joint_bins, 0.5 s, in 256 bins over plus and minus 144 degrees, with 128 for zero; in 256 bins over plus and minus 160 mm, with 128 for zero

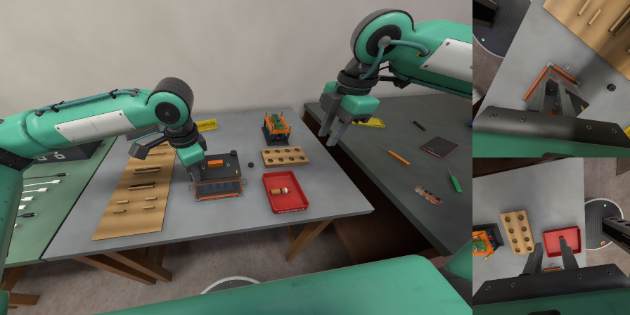R joints 129 64 -103 122 -63 100 -31, 429 -298 204, 0 0 -100, -100 0 0, 31. L joints 94 29 -77 121 101 -100 -152, 428 63 115, 0 0 -100, 91 42 0, 21. Torso joints 523. Base. Head -8 45. Camera 135 -13 457, 70 -10 -71, -14 -99 0

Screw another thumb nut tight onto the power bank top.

128 128 128 128 128 128 128 72 128 128 128 128 128 128 128 83 128 128 128 128 128 128
